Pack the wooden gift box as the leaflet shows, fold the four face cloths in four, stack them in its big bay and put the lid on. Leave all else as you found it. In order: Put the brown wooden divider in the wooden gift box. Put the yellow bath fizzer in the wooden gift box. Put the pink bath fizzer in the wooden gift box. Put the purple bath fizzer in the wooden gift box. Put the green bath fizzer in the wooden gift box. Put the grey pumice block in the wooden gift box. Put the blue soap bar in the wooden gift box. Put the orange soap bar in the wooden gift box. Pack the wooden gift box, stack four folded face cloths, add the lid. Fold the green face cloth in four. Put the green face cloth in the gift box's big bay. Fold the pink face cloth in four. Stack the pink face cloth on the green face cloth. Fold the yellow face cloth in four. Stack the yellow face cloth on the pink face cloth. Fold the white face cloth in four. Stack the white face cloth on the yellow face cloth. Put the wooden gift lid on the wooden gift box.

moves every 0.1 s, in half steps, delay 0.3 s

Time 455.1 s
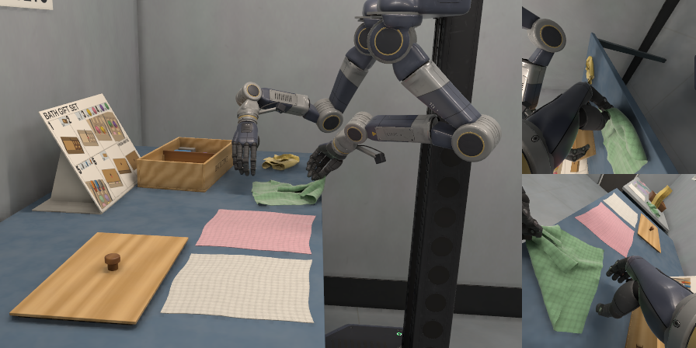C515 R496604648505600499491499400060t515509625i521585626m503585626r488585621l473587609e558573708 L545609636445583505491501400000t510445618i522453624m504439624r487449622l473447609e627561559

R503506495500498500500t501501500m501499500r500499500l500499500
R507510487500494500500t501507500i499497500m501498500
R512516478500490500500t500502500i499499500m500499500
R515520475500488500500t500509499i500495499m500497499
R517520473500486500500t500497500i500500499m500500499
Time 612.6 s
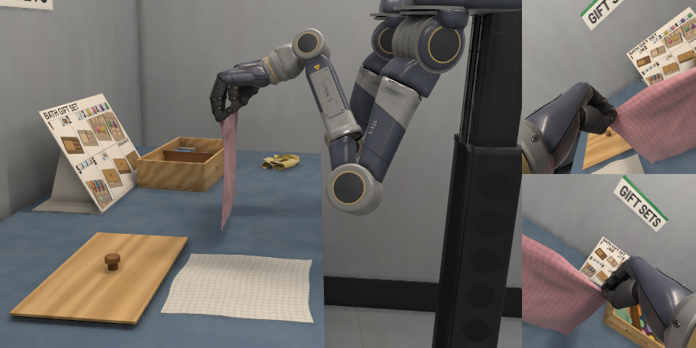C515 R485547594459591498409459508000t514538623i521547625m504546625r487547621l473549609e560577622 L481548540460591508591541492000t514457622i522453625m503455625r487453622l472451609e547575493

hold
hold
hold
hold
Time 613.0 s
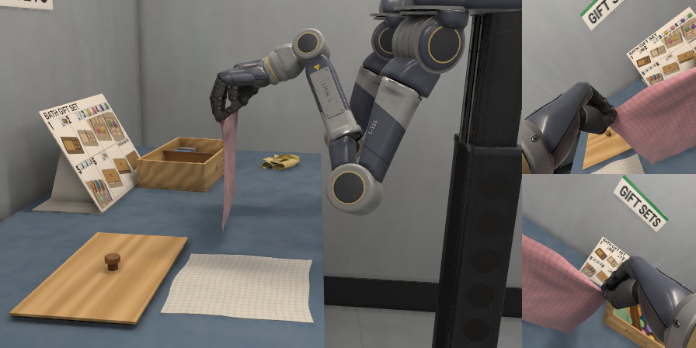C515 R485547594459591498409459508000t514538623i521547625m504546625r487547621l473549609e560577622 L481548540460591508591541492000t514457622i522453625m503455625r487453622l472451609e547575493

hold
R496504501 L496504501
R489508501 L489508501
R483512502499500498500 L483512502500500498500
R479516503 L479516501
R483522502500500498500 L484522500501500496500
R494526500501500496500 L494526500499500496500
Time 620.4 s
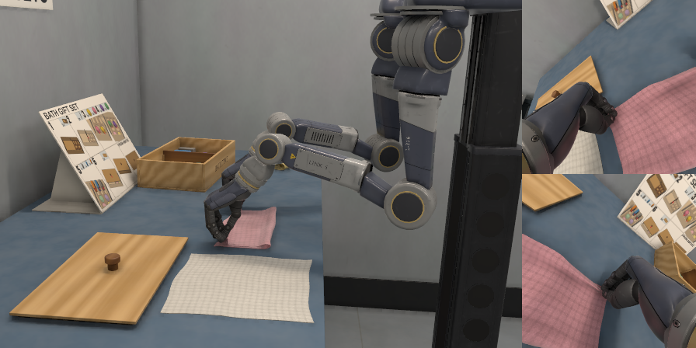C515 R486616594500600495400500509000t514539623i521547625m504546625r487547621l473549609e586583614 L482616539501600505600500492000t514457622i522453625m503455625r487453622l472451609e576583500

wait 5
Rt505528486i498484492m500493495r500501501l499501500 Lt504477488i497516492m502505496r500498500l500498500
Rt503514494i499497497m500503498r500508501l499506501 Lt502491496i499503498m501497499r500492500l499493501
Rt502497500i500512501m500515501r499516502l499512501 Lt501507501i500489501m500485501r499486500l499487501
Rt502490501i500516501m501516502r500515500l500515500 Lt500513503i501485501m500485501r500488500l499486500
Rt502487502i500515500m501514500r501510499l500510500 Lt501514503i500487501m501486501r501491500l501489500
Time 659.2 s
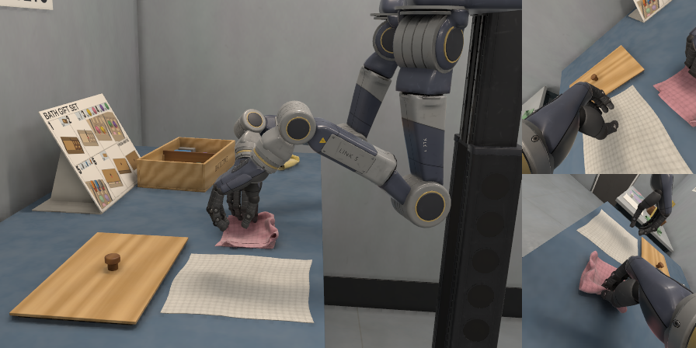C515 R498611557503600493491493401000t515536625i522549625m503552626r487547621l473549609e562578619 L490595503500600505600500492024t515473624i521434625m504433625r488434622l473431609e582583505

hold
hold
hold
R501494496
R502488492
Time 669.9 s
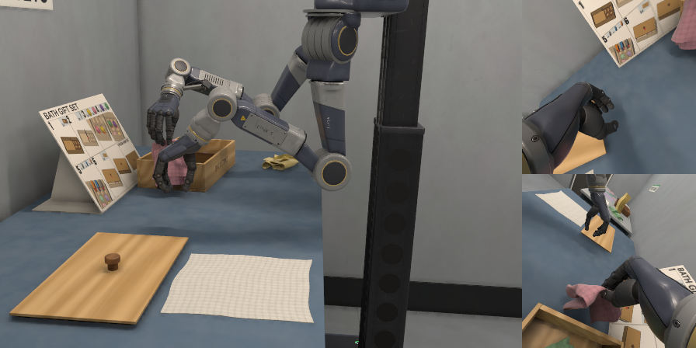C515 R435582631497598481483481403000t515536625i522549625m503552626r487547621l473549609e505566684 L452595563500600505600500491024t515473624i521434625m504433625r488434622l473431609e544583565

R509508537494500500500
R509508537496500501500
R509508537496500501500
R509508537496500501500
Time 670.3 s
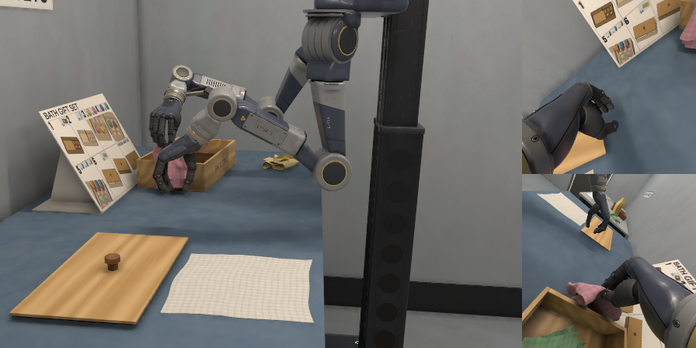C515 R435585639495597476483476405000t515536625i522549625m503552626r487547621l473549609e509569686 L452595563500600505600500491024t515473624i521434625m504433625r488434622l473431609e544583565

R509512537496500499500
R510512535496500499500
R510512535
R510514535498500501500
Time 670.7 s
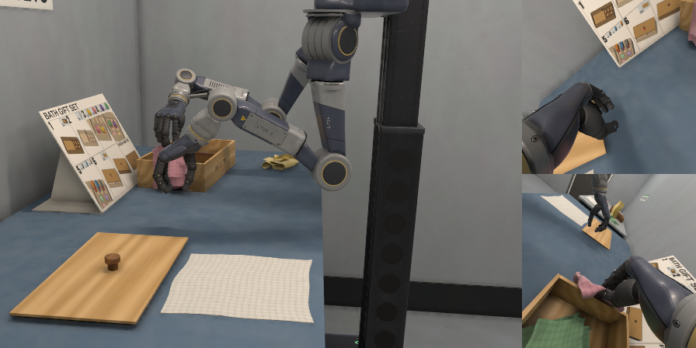C515 R437587647495596473483472405000t515536625i522549625m503552626r487547621l473549609e512570689 L452595563500600505600500491024t515473624i521434625m504433625r488434622l473431609e544583565

R508516535
R508518535500498500500
R508520533
R509522529502496500500
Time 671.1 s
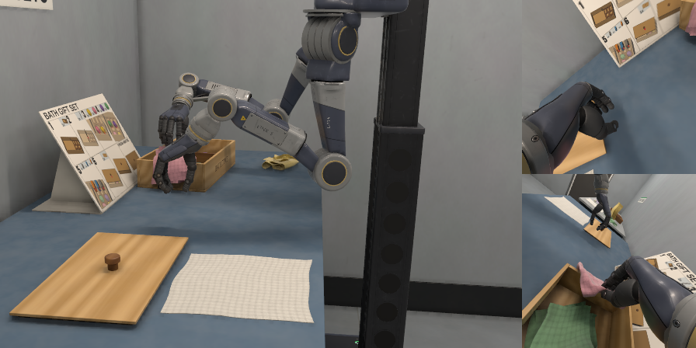C515 R438590655495595470483470406000t515536625i522549625m503552626r487547621l473549609e514571690 L452595563500600505600500491024t515473624i521434625m504433625r488434622l473431609e544583565

R509524529502494499500
R509524529504496499500
R508524527504496501500
R508524525504494499500
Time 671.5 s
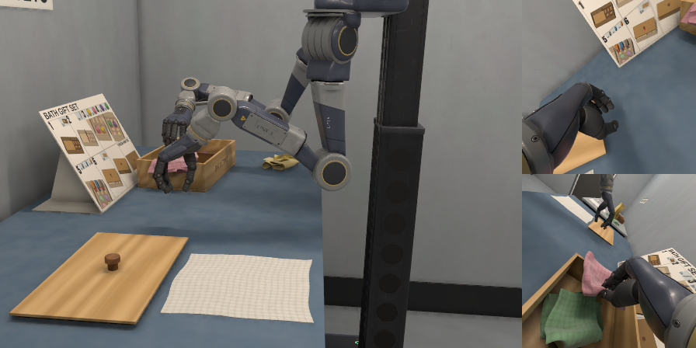C515 R440595663496596471486471406000t515536625i522549625m503552626r487547621l473549609e515571693 L452595564500600505600500491024t515473624i521434625m504433625r488434622l473431609e544583565

R508522525506494500500
R507522520506494500500
R508524518506496500500
R507524520508496500500
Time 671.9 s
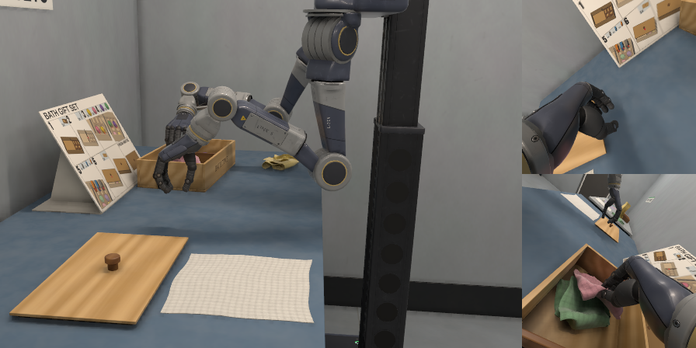C515 R441600668497596474489473404000t515536625i522549625m503552626r487547621l473549609e515570694 L452595564500600505600500491024t515473624i521434625m504433625r488434622l473431609e544583565

R508522518506494500500
R506518516506494500500
R505518514506496500500
R503516511504496501500
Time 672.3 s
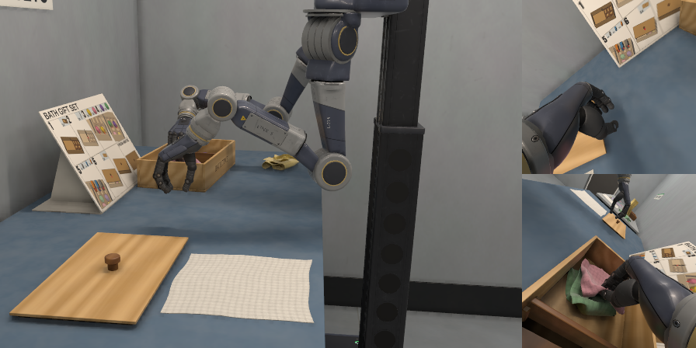C515 R443605673498598478492478403000t515536625i522549625m503552626r487547621l473549609e515570695 L452595564500600505600500491024t515473624i521434625m504433625r488434622l473431609e544583565

R504512509502498500500
R504510507502498500500
hold
R502502500
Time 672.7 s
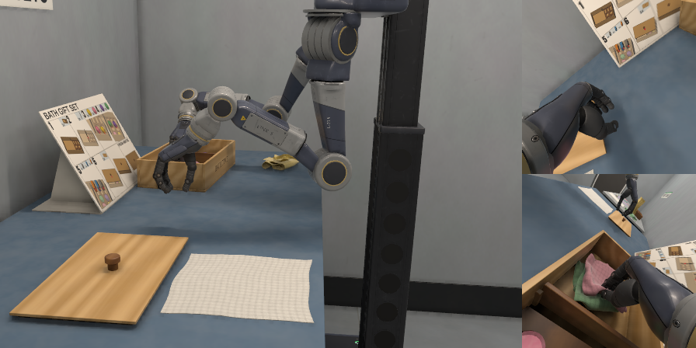C515 R443609676499598482495482402000t515536625i522549625m503552626r487547621l473549609e515569696 L452595564500600505600500491024t515473624i521434625m504433625r488434622l473431609e544583565

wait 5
R502500499
R503500497
hold
hold
hold
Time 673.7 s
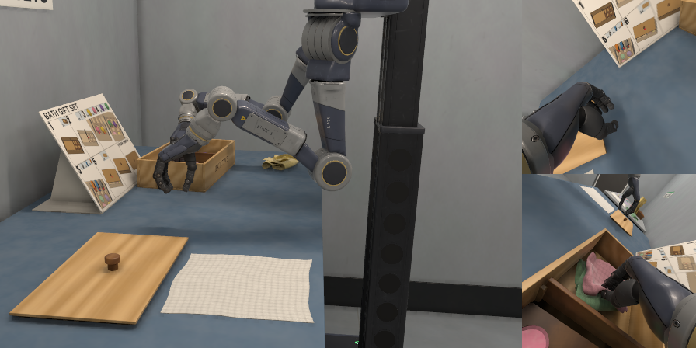C515 R444609677499598482496482402000t515536625i522549625m503552626r487547621l473549609e515569696 L452595564500600505600500491024t515473624i521434625m504433625r488434622l473431609e544583565

Rt504535484i497483492m501491495r500501501l499501500
Rt502519492i499498498m501500497r500508501l499505500
R502502500t501500498i499510500m501509499r500513501l498514501
Rt500492499i499514500m501512500r500511500l499516501
Rt501489500i499513499m501511500r501508499l500511500
Rt500491501m500506501r500506499l501506499
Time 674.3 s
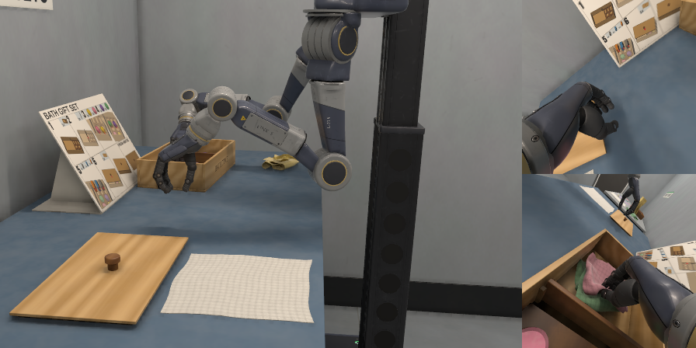C515 R444609677499598482496482402000t515538624i522552626m503554625r487552622l472552609e515569696 L452595564500600505600500491024t515473624i521434625m504433625r488434622l473431609e544583565

Rt500497501i500503500m500502500l501502499
Rm500499500
R502500500i500499500
Ri500499500
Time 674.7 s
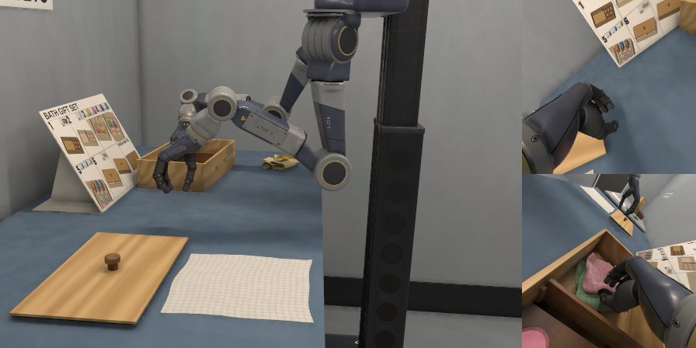C515 R444610677499598482496482402021t515529624i521566625m504565625r488563621l472566610e515569696 L452595564500600505600500491024t515473624i521434625m504433625r488434622l473431609e544583565

hold
R501502502
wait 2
R502502500
hold
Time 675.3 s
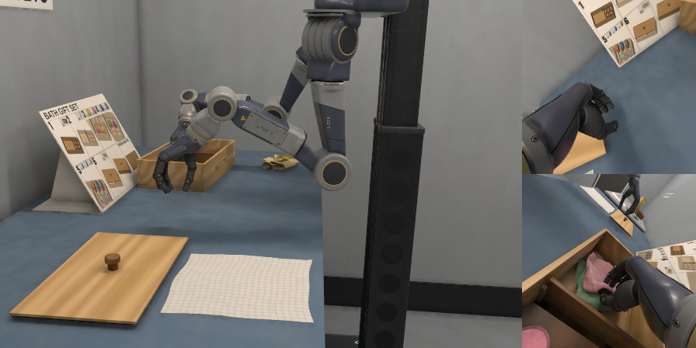C515 R444610677499598482496482402020t515529625i521565625m504564625r487565621l472567609e515569696 L452595564500600505600500491024t515473624i521434625m504433625r488434622l473431609e544583565

R504496501502500500500t500497499i500503500m500503500r500503500l500503500
R504490501
R502486500502500499500t500498500
R501480502504500499500
R502478500504502499500t500498500i500502500m500502500r500503500l501503500
R504478501502506499500t500498500m500502500
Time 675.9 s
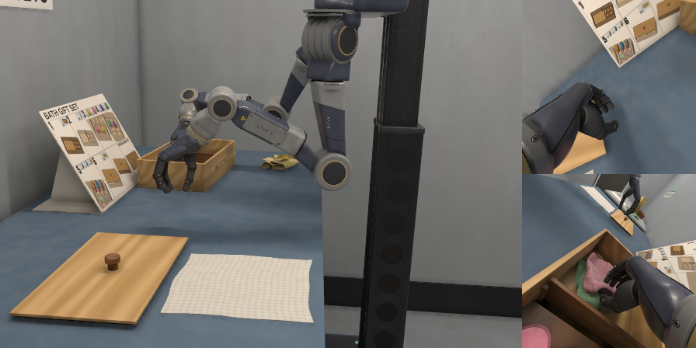C515 R444609677499599483496483402024t515527624i521567625m504566625r487567621l472569609e515569697 L452595564500600505600500491024t515473624i521434625m504433625r488434622l473431609e544583565

R506476501504514499500l500502500
R508474500504524499500e527514501
R508472500504532499500
R508472500504532499500
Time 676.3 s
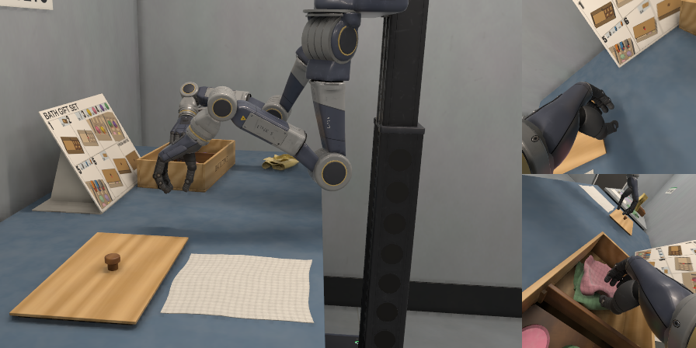C515 R444604678500599486494486401028t515525624i521569625m504568625r487569621l473571609e515569697 L452595564500600505600500491024t515473624i521434625m504433625r488434622l473431609e544583565

R508470500504532499500
R510472501504534499500
R510472501503534497500
R508472500503532497500
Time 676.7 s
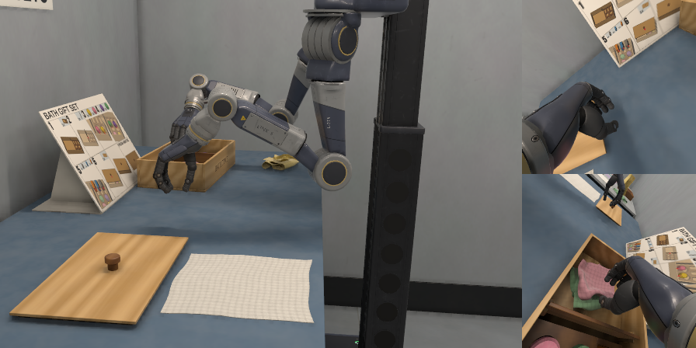C515 R445598678498599490473490404029t515525624i521569625m504569625r487570621l472572609e521572696 L452595564500600505600500491024t515473624i521434625m504433625r488434622l473431609e544583565

R508472500504532499500
R508472500504532499500
R508474500504528499500
R506480500504522499500
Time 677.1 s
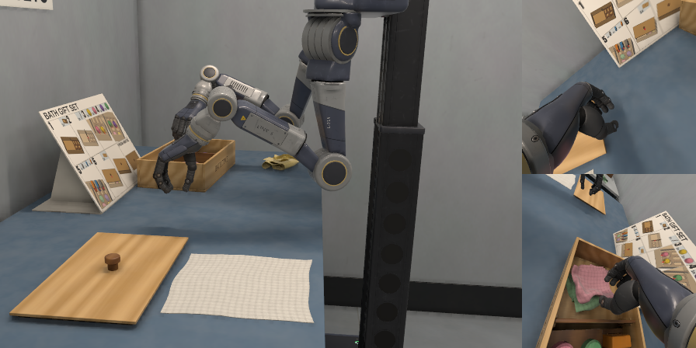C515 R447591679498600493449493414029t515525624i521569625m504569625r487570621l472572609e525575693 L452595564500600505600500491024t515473624i521434625m504433625r488434622l473431609e544583565

R504488499502514499500
hold
hold
R502502500500500500500
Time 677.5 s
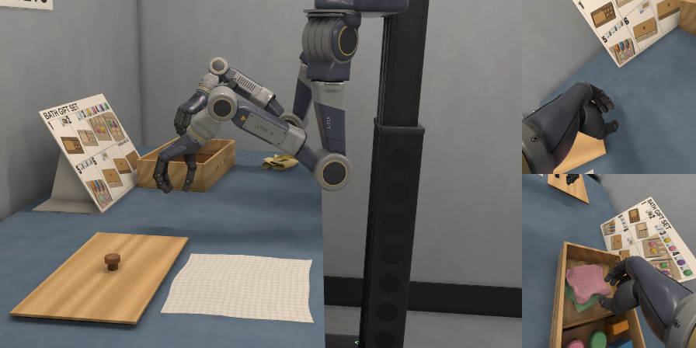C515 R448586679497600497432496427029t515525624i521569625m504569625r487570621l472572609e528577691 L452595563500600505600500491024t515473624i521434625m504433625r488434622l473431609e544583565

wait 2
R508502492500506500500t500501500r500499500l500499500 L506498508t500502500i500498500m500498500r500498500l500498500
R517502484500514500500t501505499i500498500m500499500 L512496518
R524502477500524498500t500501500i500501500m500501500 L517494529r500498500
R530502473499530498500i500499500m500499500 L519492538
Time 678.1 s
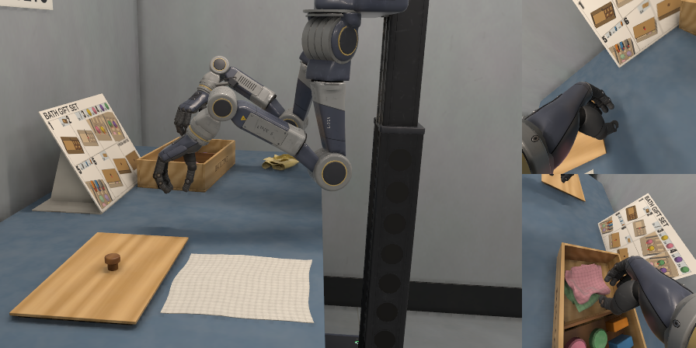C515 R448585679498600497430496429029t515525624i521569625m504569625r487570621l472572609e528577691 L452595564500600505600500491024t515473624i521434625m504433625r488434622l473431609e544583565

R533502469499532498500 L521492540
R533502469499532498500m500499500 L521492540
R533502469500532498500t500499500 L521492540
R533504469500532498500 L521490540500498500500
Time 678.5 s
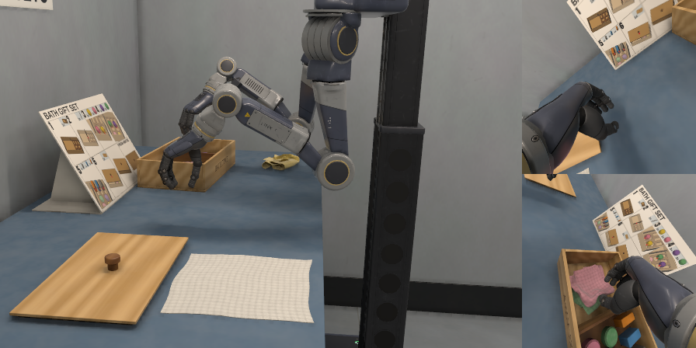C515 R453585674498600497419497442027t515527624i521569625m504569625r487569621l472571609e534580685 L455594570500600505600500491028t515474624i521432625m504432625r488431622l473430609e546583566

R533504469498532500500 L523492541
R533502469498532500500 L522492543
R531502469499532498500 L521492540
R531504469499532498500 L521492540498500500500
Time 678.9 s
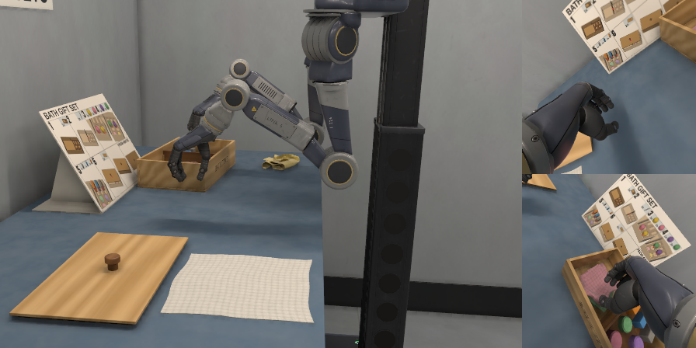C515 R460586668499600497407498464028t515525624i521568625m504568625r487569621l472571609e543583677 L460591579500600505600500491028t515474624i521432625m504431625r488431622l473430609e550583568

R533504469500532498500 L521492540
R532502471500530498500 L519492540
R525502475499524498500 L517494531
R517502482499518498500 L511496521
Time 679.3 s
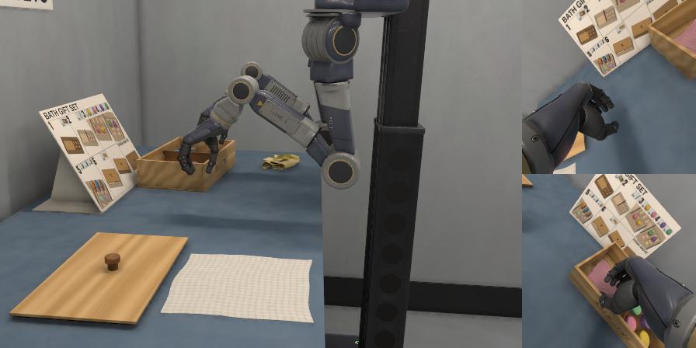C515 R467586661499600496401499488028t515525624i521568625m504568625r487569621l472571609e553583671 L464589588500600504600500492028t515474624i521432625m504431625r488431622l473430609e552582568

R509502490 L507498512
R505502497500502500500
R502502500
L500502500
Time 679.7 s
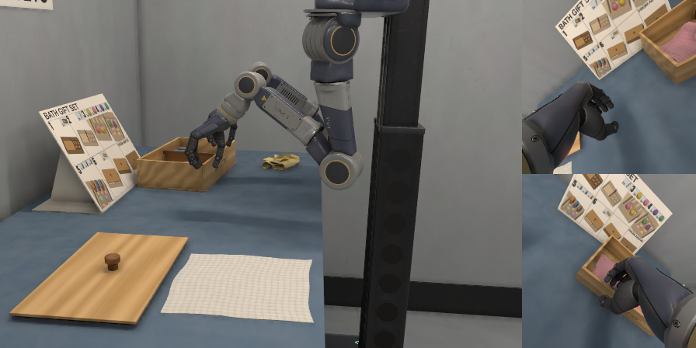C515 R472586655500600495400500507028t515525624i521568625m504568625r487569621l472571609e558583669 L467588595500600504600500492028t515474624i521432625m504431625r488431622l473430609e551582566

hold
hold
hold
B499498500
B497492500
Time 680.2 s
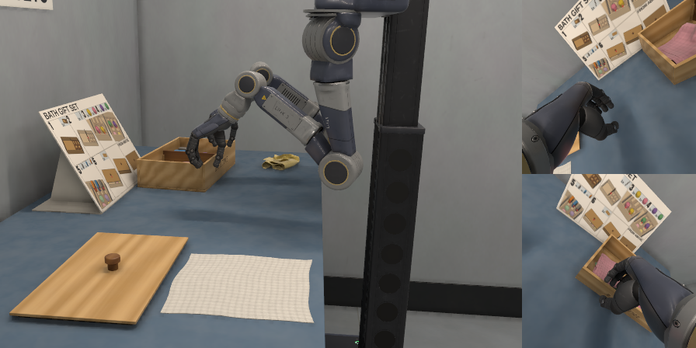C515 R473586655500600495400500508028t515525624i521568625m504568625r487569621l472571609e559583669 L468588595501600504600500492028t515474624i521432625m504431625r488431622l473430609e551582566

B493483500
B489474500
R505500505 B486466500
B484459500
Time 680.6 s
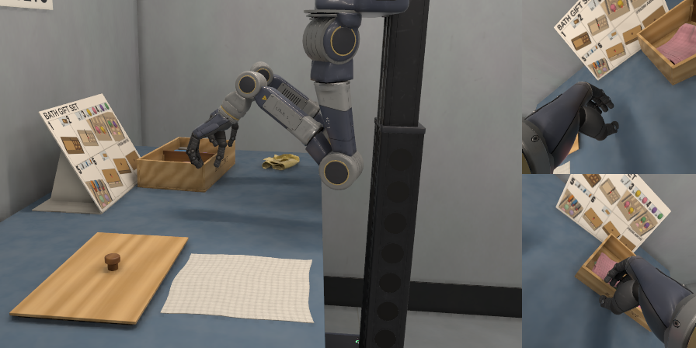C515 R473586657500600496400500508028t515525624i521568625m504568625r487569621l472571609e559583671 L468588597501600505600500492028t515474624i521432625m504431625r488431622l473430609e552582567

B481452499
B479447499
B477443500
B476440500
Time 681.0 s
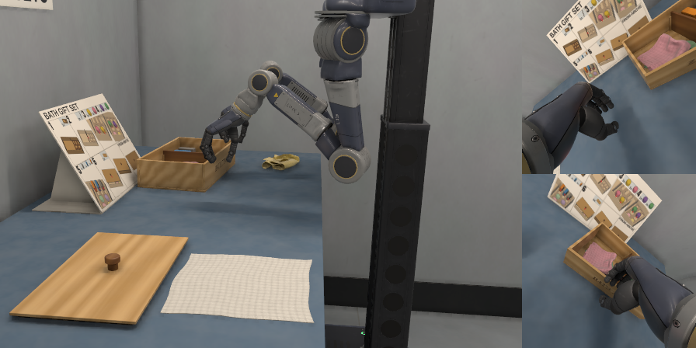C515 R482586672500600496400500508028t515525624i521568625m504568625r487569621l472571609e566583684 L477588613501600504600500492028t515474624i521432625m504431625r488431622l473430609e559582581

B475438500
B475437500
B475438499
B476440499
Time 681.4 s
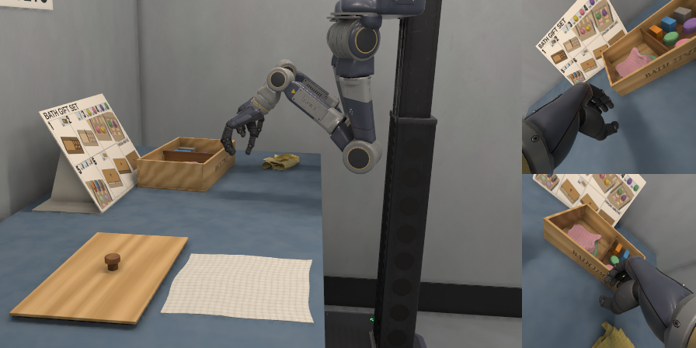C515 R494586698500600495400500508028t515525624i521568625m504568625r487569621l472571609e579583708 L489588638501600504600500492028t515474624i521432625m504431625r488431622l473430609e571582605

B477443500
B479448500
B482454500
B485461500
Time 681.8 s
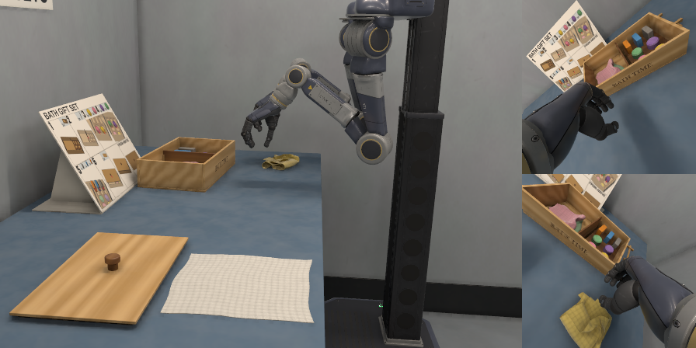C515 R509586727500600495400500508028t515525624i521568625m504568625r487569621l472571609e595583741 L504587667501600504600500491028t515474624i521432625m504431625r488431622l473430609e587582637

B487468500
B490476499
B494485499
B497494500
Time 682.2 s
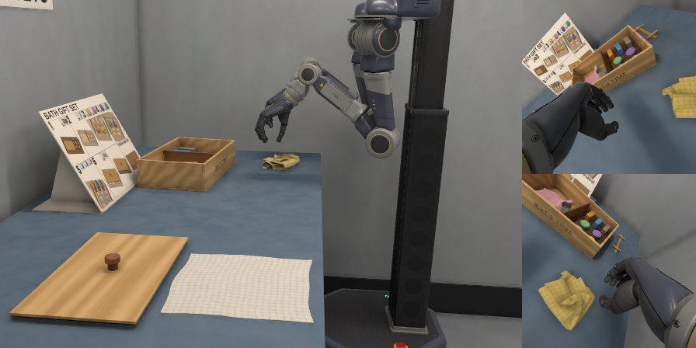C515 R518586744500600495400500508028t515525624i521568625m504568625r487569621l472571609e604583758 L513587685500600504600500491028t515474624i521432625m504431625r488431622l473430609e596582655

hold
hold
hold
hold
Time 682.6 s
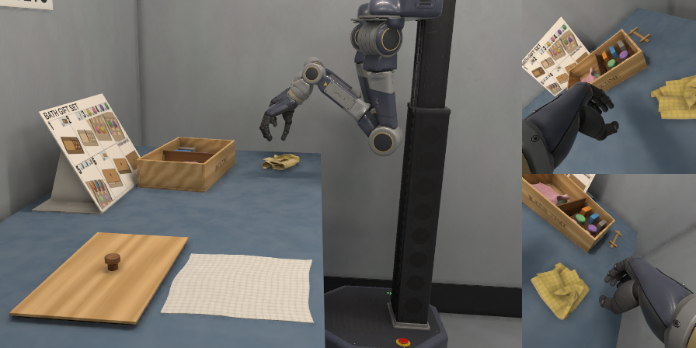C515 R520586748500600495400500508028t515525624i521568625m504568625r487569621l472571609e606583762 L515587689500600504600500491028t515474624i521432625m504431625r488431622l473430609e598582658

R502502509t500499500i500501500m500501500r500501500l500501500 L498506514500502500500t500497500i500504500m500503500r500504500l500503500
R505502514 L494514525500504500500t500495500i500505500m500505500r500505500l500505500
R505500522 L488522538498508500500l500504500
R507500529 L486526548499510498500t501492499i500504499m500502500
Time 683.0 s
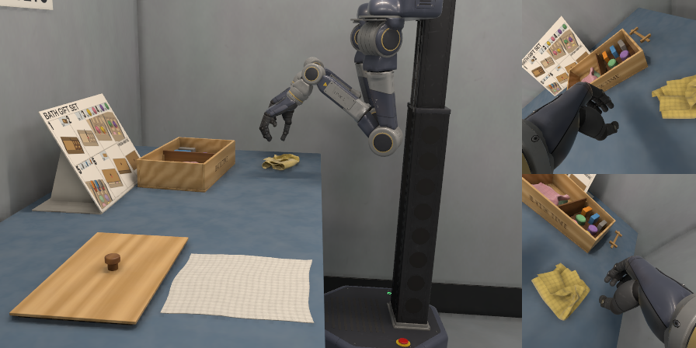C515 R520586748500600495400500508028t515525624i521568625m504568625r487569621l472571609e606583762 L515588688501600504600500491028t515474624i521432625m504432625r488431622l473430609e598582658

R507502531 L482528553499510498500t500499500i500501500m500501500
R507502531 L482528553500508500500t501494498i500504499m500502499
R507502531 L484528554500508500500t500503500i500499500m500501500
R509502531 L484530554500510498500
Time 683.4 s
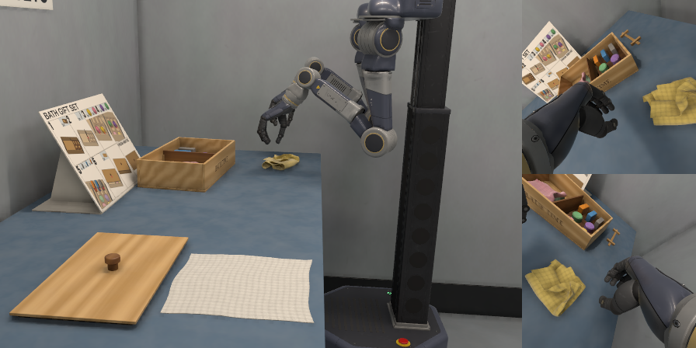C515 R521586753500600495400500508030t515524624i521569625m504569625r487570621l472572609e608582760 L512592697502600503599498485016t515467624i521438625m504436625r488436622l473434609e592583655

R507500531 L485530552500510498500m500499501
R507500531 L486528546500508500500t500502501
R507502531 L489530534500504500500
R509502531 L494532525500502500500
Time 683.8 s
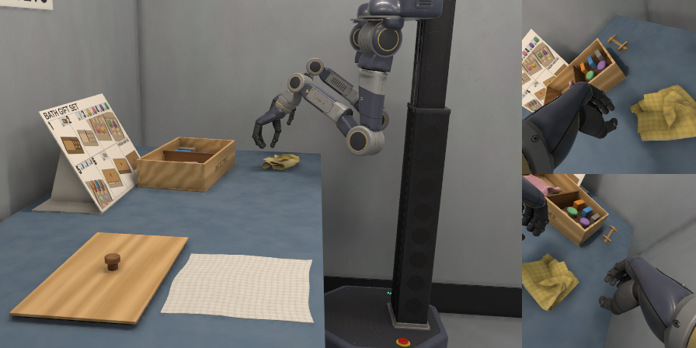C515 R522586760500600495400500508030t515524624i521569625m504569625r487570621l472572609e610582758 L508599709504600502598497478017t515469624i521437625m504437625r488436622l473434609e581583652

R509502531 L495534519
R507500531 L496534516
R506502524 L497526512
R504502517 L498518508
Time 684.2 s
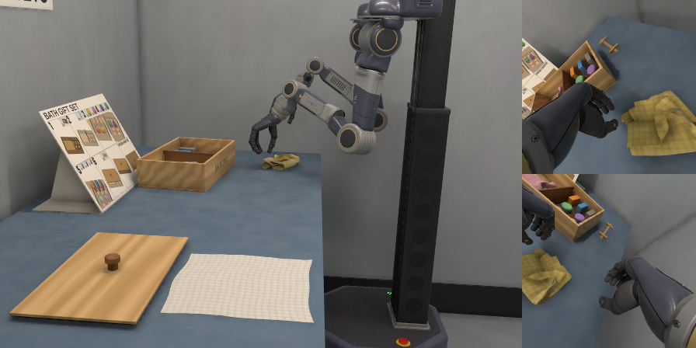C515 R524586767500600495400500508030t515524624i521569625m504569625r487570621l472572609e609582757 L505606717504600501597496475018t515470624i521437625m504437626r488436622l473434609e574582651

L499510504
R501500502
hold
hold
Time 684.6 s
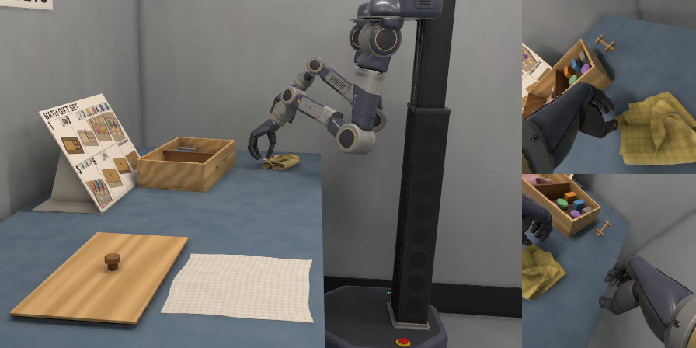C515 R524586772500600495400500508030t515524624i521569625m504569625r487570621l472572609e609582756 L504611719504600502597496475018t515470624i521437625m504437626r488436622l473434609e574582652

hold
L502506499
L502510499
L502514499
L502516499
L502518499
